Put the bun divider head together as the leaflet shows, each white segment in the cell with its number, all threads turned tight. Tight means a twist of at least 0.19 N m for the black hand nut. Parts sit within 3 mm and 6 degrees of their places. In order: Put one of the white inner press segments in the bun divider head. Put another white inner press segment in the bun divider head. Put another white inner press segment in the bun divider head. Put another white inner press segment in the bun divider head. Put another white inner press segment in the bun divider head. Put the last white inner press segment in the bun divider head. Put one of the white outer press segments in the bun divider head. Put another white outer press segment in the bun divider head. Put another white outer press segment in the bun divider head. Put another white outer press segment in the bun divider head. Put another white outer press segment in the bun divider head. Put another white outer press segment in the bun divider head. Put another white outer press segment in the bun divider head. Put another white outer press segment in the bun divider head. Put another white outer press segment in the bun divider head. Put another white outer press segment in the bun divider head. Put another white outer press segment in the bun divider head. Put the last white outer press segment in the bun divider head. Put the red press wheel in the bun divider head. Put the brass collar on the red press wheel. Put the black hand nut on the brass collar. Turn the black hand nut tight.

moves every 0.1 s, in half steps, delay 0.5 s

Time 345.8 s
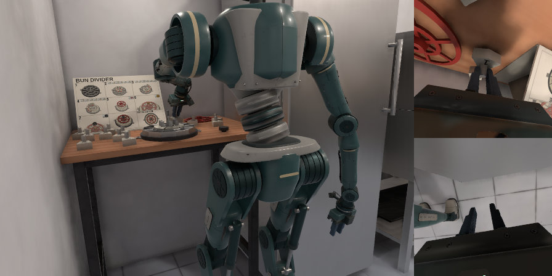C513 R635676524489597522591500542030e625550503 L456551627469584545417499444015e461494529

L492494416500402500500
L494500417500402500500
L498502416499402498500
L500502422499408498500
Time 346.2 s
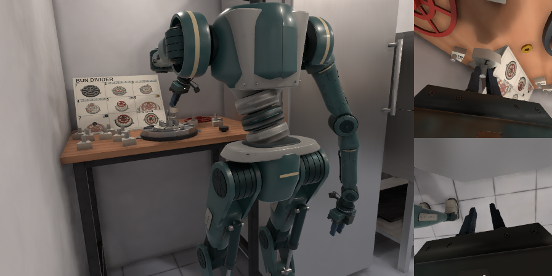C513 R635676524489597523591500542030e625550503 L454536614451584523459500409015e458486529

L501502425499412498500e483504495
L501502425499412498500e466480493
Re502500499 L504500427500410500500e450464484
L504500427499406498500e433470473
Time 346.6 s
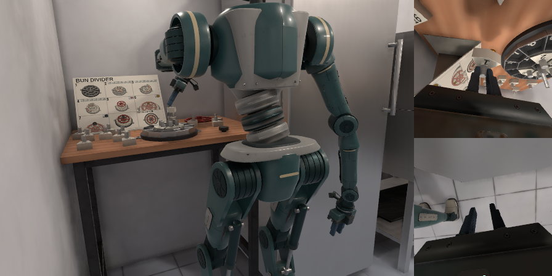C513 R635676524489597523591500542030e625550503 L452534596448584485530501405015e463485531

L506500426499404498500e420476458
L508500432499406498500e414468448
L508500433499406498500e410466436
L507508449499424498500e426482441
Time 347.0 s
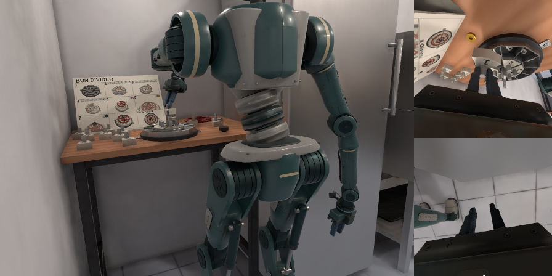C513 R635676524489597522591500542030e624550503 L453534580469585457583502444015e459484530

L503520467499450498500e451500458
L503530484499476498500
L502532495499492498500
L500524500
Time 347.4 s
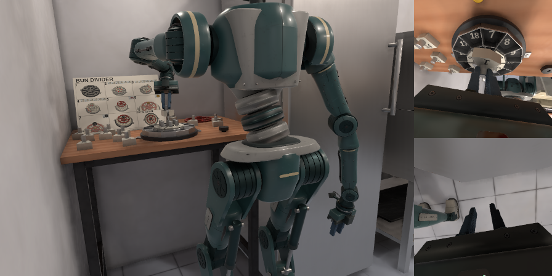C513 R635676524489597523591500542030e625550503 L454535564504585447599502511015e442477521

L500514500
hold
hold
L498500501
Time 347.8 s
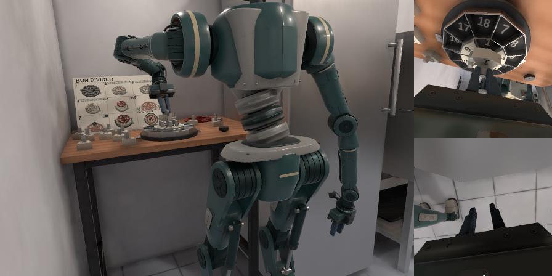C513 R635676524489597523591500542030e625550503 L455539558521585451591501542015e430476512

L498504501
L501510502502500499500
L501518502
L500526500
L499532498
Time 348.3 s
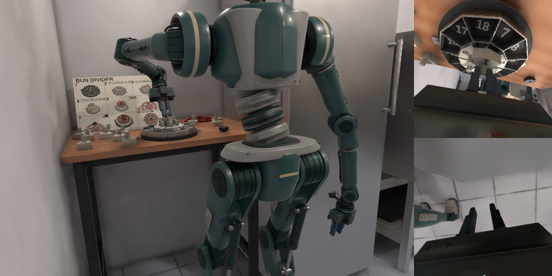C513 R635676524489597523591500542030e625550503 L455542558522585451591501542015e431478512

L500530500
L500520500
L502510499500500500510
L502508499500500500508
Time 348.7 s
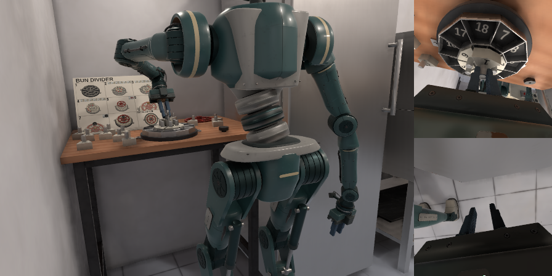C513 R635676524489597523591500542030e625550503 L455544558522585452591500542015e431479512

hold
L500500500
L500496500
L498484501
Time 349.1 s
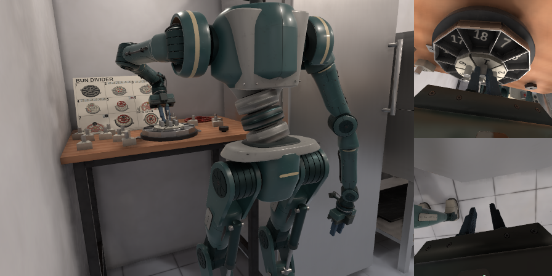C513 R635676524489597523591500542030e625550503 L455549558522585452591500542015e431482513

L496468501501502502500
L478462504505508502500
L451466505510516503507
L410480510519530506500
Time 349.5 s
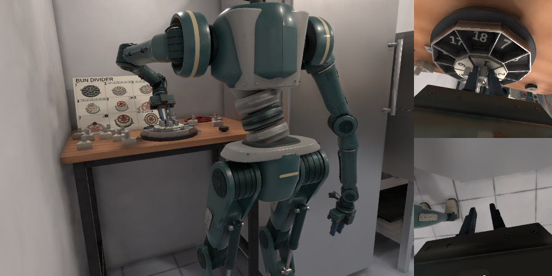C513 R635676524489597523591500542030e625550503 L455551558522585452591500542023e432482513

L374496515526544508500
L356502519530550506500
L354502519533552503500
L357502521534552501500
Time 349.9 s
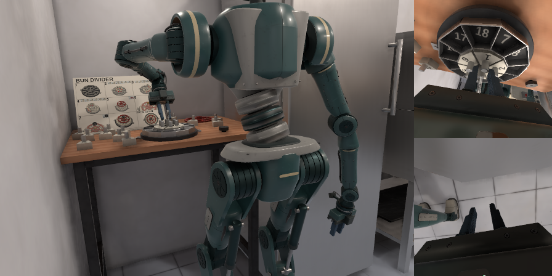C513 R635676524489597523591500542030e625550503 L453545558520586453592500539023e430479512

L359502522534552499500
L365506520532550495500
L377508518530544494500
L417514512520530495500
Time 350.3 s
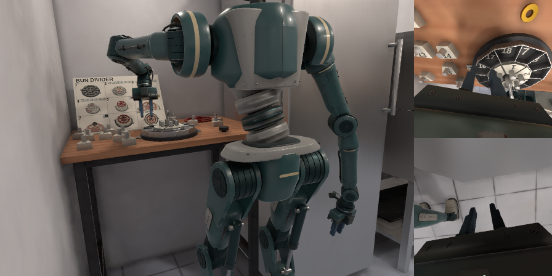C513 R635676524489597523591500542030e625550503 L428543561504594465599500511030e425476507

L458518508510516499500
L483514506504508501500
L492508503
hold
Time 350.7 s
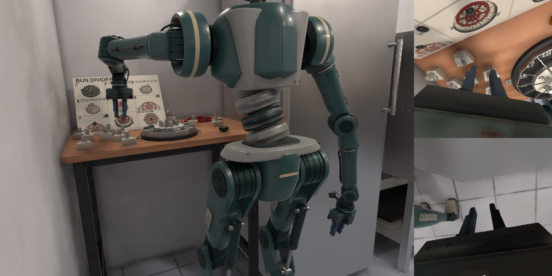C513 R635676524489597523591500542030e625550503 L397543566498599490596499472030e420478500

hold
hold
L501506502
L501516502
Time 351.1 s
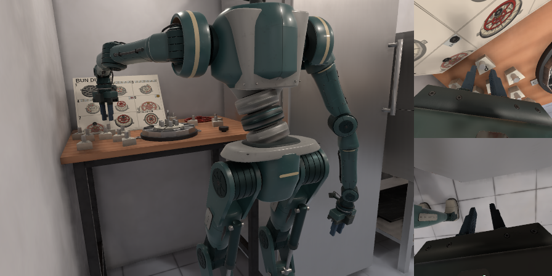C513 R635676524489597522591500542030e625550503 L385546567500600499591500458030e422482502

L503528501499500498500
L502536499
L500532500
L501524502502500499479
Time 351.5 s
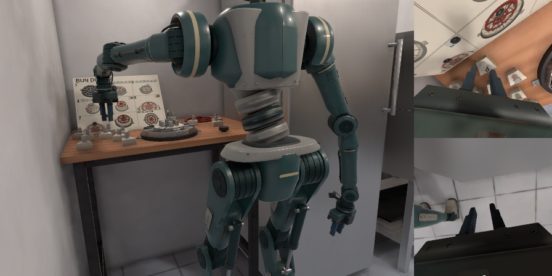C513 R635676524489597523591500542030e625550503 L385546567499600499591500458030e422482503

hold
L500504500
hold
hold
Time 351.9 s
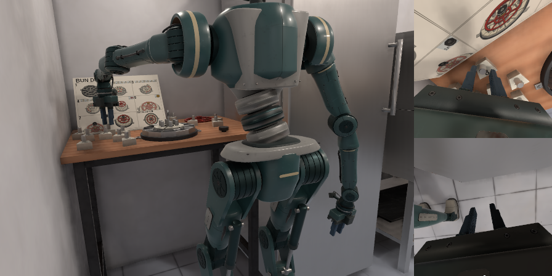C513 R635676524489597522591500542030e625550503 L385552568500600499591499458030e424486504

hold
L500498500
L500484500
L502462499500496500500
